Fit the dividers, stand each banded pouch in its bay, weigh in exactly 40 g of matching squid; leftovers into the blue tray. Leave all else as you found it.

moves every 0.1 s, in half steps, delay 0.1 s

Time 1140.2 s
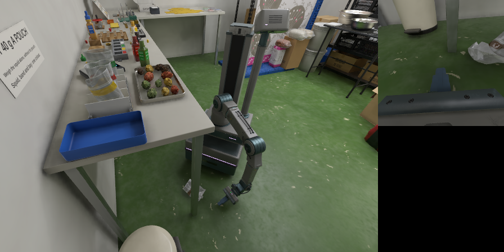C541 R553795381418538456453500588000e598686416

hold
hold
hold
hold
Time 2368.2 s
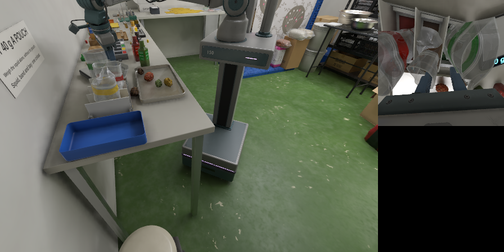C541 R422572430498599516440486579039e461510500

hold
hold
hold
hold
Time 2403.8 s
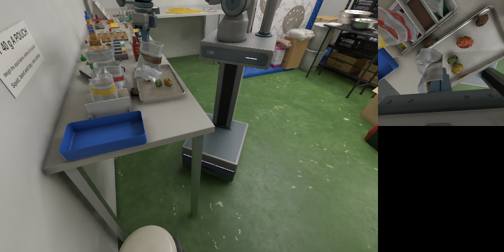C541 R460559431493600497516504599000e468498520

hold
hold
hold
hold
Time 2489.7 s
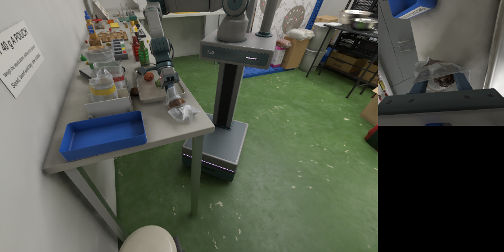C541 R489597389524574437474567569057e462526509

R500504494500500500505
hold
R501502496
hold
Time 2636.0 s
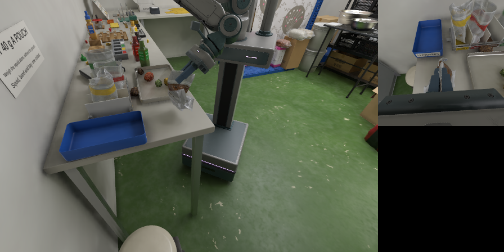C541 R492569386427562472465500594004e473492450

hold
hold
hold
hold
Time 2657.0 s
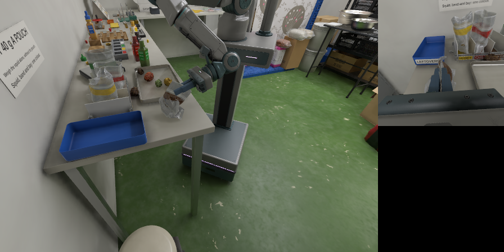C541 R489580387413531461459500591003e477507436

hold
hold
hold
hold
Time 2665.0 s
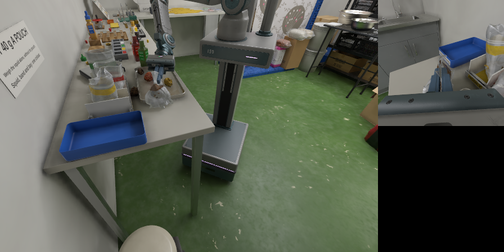C541 R472578402493531405400500507003e469510529

R484512562496494501500
R488506540
R494502519
hold
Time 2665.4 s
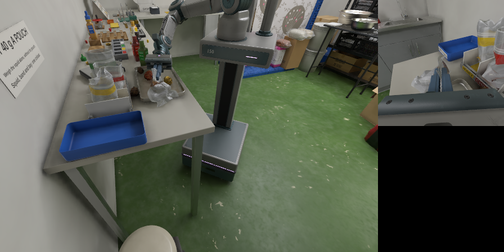C541 R469579412497527404400500503003e486540552

hold
hold
hold
hold
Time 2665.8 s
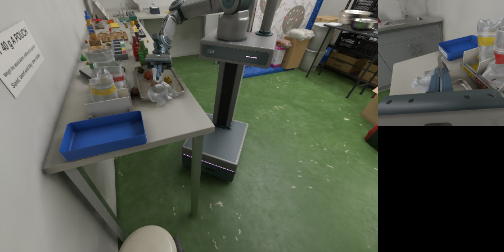C541 R469580412497528404400500503003e487541552

hold
hold
hold
hold
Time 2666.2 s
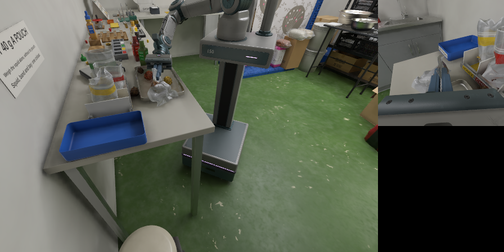C541 R469580412497528404400500503003e487540552

hold
hold
hold
hold
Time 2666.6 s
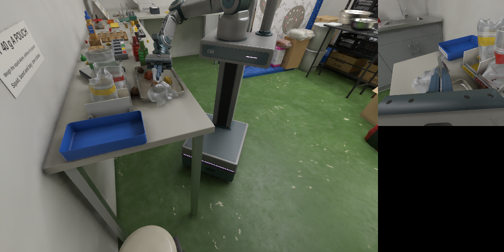C541 R469580412497528404400500503003e487540552

hold
hold
hold
hold
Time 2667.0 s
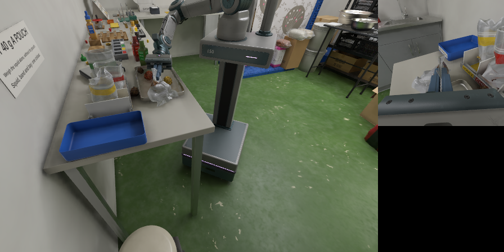C541 R469580412497528404400500503003e487540552

hold
hold
hold
hold
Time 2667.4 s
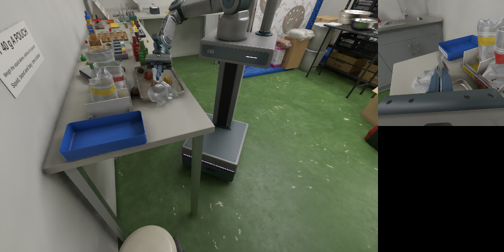C541 R469580412497528404400500503003e486540552

hold
hold
hold
hold
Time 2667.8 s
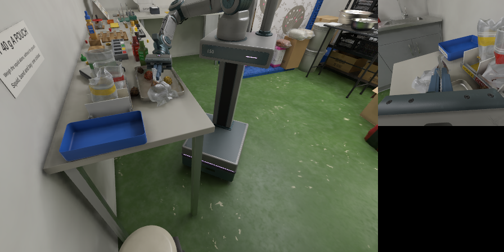C541 R469580412497528404400500503003e486540552

hold
hold
hold
hold
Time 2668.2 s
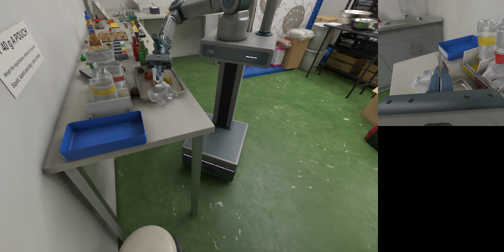C541 R469580412497528404400500503003e487540552

hold
hold
hold
hold
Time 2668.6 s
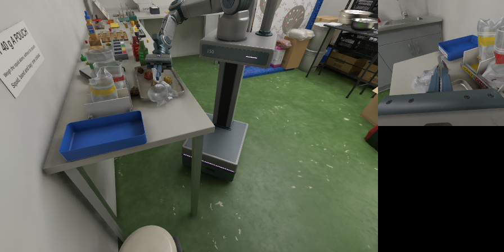C541 R469580412497528404400500503003e486540552

hold
hold
hold
hold
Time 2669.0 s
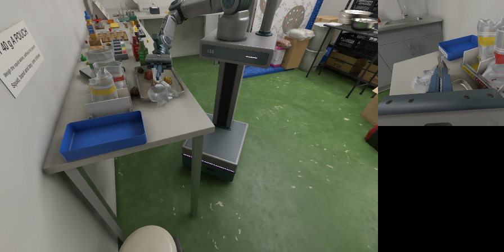C541 R469580412497528404400500503003e486540552

hold
hold
hold
hold
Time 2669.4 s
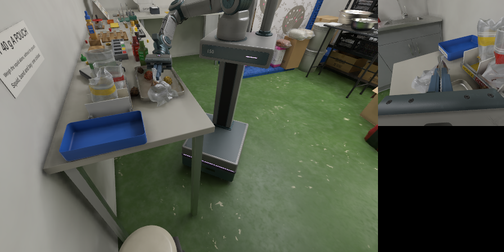C541 R469580412497528404400500503003e486540552

hold
hold
hold
hold
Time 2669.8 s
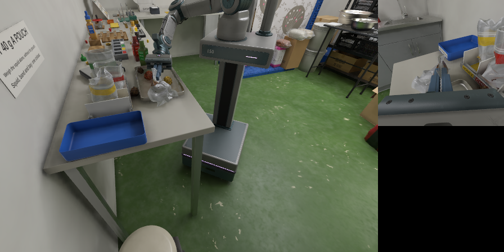C541 R469580412497528404400500503003e486540552

hold
hold
hold
hold
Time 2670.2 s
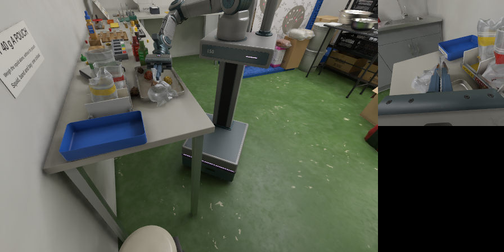C541 R469580412497528404400500503003e486540552

hold
hold
hold
hold
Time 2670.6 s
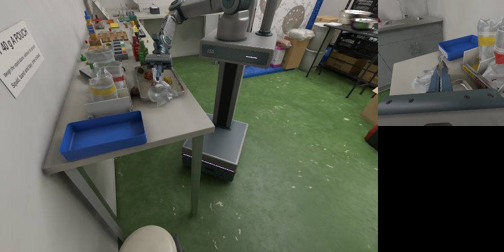C541 R469580412497528404400500503003e486540552

R507498477500502500500
R513496456502504501500e415364420
R515490442504506501500
R512476445506510502500
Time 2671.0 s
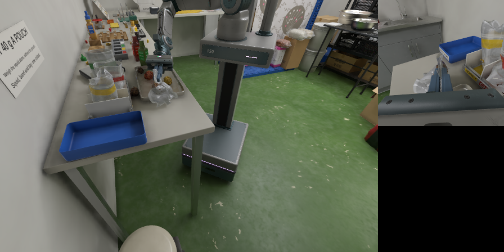C541 R471579406496529404400500504003e478528545

R512464452504510501500
R507474469
R503490488
hold
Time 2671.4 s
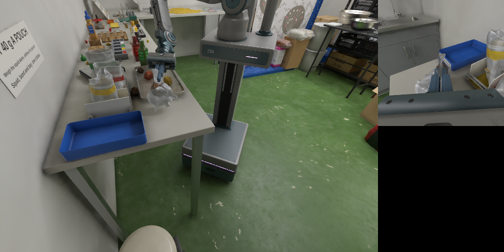C541 R473575398491531405400499510003e468505525

hold
hold
hold
R500500500
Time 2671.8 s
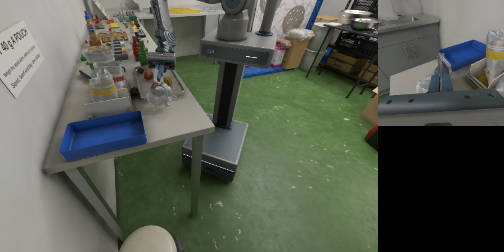C541 R473574398491531405400500510003e468505525

hold
hold
hold
hold
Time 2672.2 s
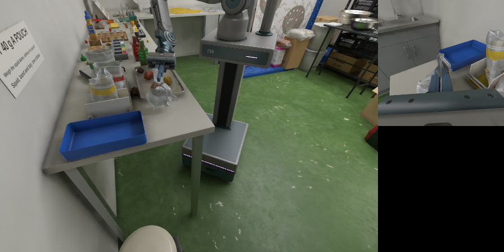C541 R473574398491531405400500510003e468506525

hold
hold
hold
hold
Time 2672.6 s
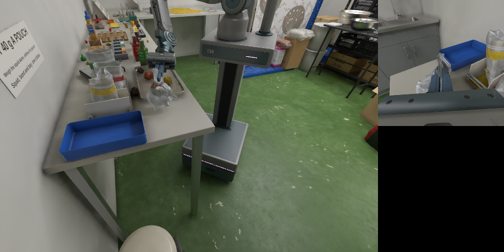C541 R473574398491531405400500510003e468506525

hold
hold
hold
hold
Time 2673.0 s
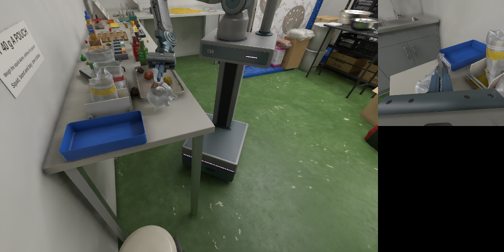C541 R473574398491531405400500510003e468506525

hold
hold
hold
hold
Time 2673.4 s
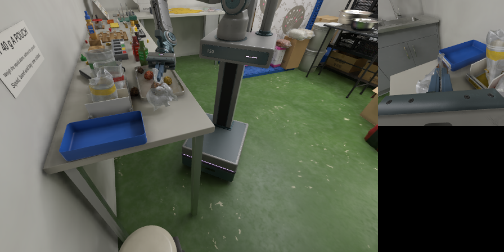C541 R473574398491531405400500510003e468506525

hold
hold
hold
hold
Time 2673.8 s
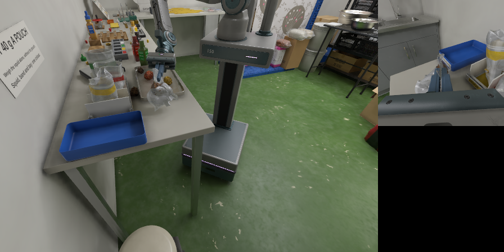C541 R473574398491531405400500510003e468506525

hold
hold
hold
hold
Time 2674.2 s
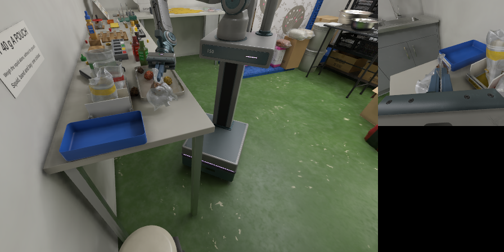C541 R473574398491531405400500510003e468506525

hold
hold
hold
hold
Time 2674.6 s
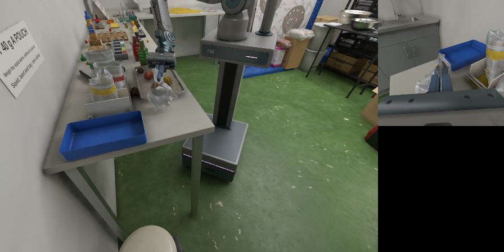C541 R473574398491531405400500510003e468506525

hold
hold
hold
hold
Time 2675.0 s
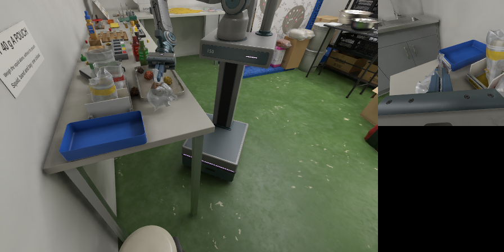C541 R473574398491531405400500510003e468506525

hold
hold
hold
hold
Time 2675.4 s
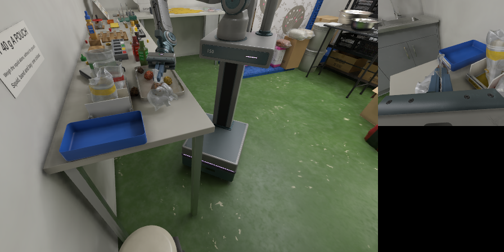C541 R473574398491531405400500510003e468506525

hold
hold
hold
hold
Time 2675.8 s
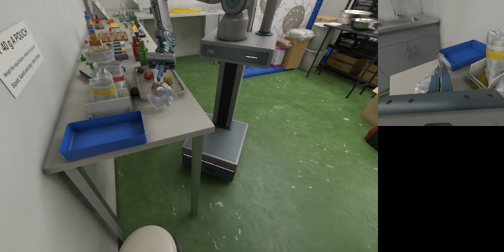C541 R473574398491531405400500510003e468506525

hold
hold
hold
hold
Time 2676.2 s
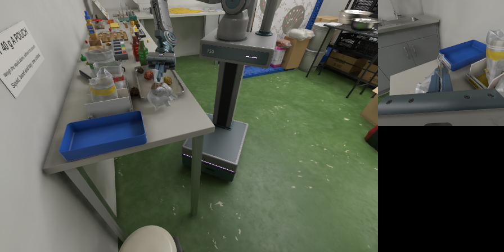C541 R473574398491531405400500510003e468506525

hold
hold
hold
hold
